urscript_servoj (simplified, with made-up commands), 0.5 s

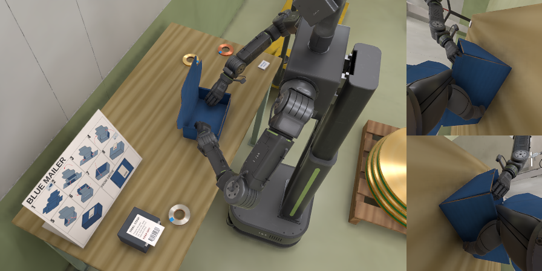R joints 29 48 -72 106 46 -26 -44, 416 -90 19, 49 6 -87, -4 100 5, 34, tips 13 16 104, 17 63 105, 3 63 105, -10 63 102, -23 65 92. L joints 18 52 -60 109 56 -22 -56, 406 119 27, 50 -10 -86, -2 99 -13, 38, tips 13 -17 104, 17 -69 105, 3 -66 105, -11 -65 102, -23 -66 92. Torso joints 811. Base. Camera 114 932 1328, 18 -52 -83, -94 -33 1
right: servoj([0.5107, 0.8361, -1.2617, 1.8556, 0.8084, -0.4456, -0.7722])
right: rq_move(148)
right: set_thumb([0.013, 0.016, 0.104])
right: set_index([0.017, 0.063, 0.105])
right: set_middle([0.003, 0.063, 0.105])
right: set_ring([-0.010, 0.063, 0.102])
right: set_little([-0.023, 0.065, 0.092])
left: servoj([0.3111, 0.9145, -1.0521, 1.9000, 0.9802, -0.3825, -0.9697])
left: rq_move(135)
left: set_thumb([0.013, -0.017, 0.104])
left: set_index([0.017, -0.069, 0.105])
left: set_middle([0.003, -0.066, 0.105])
left: set_ring([-0.011, -0.065, 0.102])
left: set_little([-0.023, -0.066, 0.092])
set_torso([0.811])
set_base([0.000, 0.000, 0.0000])

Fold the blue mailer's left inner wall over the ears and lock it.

right: servoj([0.5008, 0.8320, -1.2604, 1.8444, 0.7925, -0.4281, -0.7761])
right: rq_move(147)
right: set_thumb([0.013, 0.016, 0.105])
right: set_middle([0.003, 0.062, 0.105])
right: set_little([-0.024, 0.064, 0.092])
left: servoj([0.3035, 0.8706, -1.0613, 1.8510, 0.9531, -0.3701, -0.9819])
left: rq_move(118)
left: set_thumb([0.012, -0.010, 0.104])
left: set_index([0.017, -0.066, 0.105])
left: set_middle([0.003, -0.067, 0.106])
left: set_ring([-0.011, -0.067, 0.102])
left: set_little([-0.023, -0.069, 0.092])
set_torso([0.809])
set_base([0.000, 0.000, 0.0002])
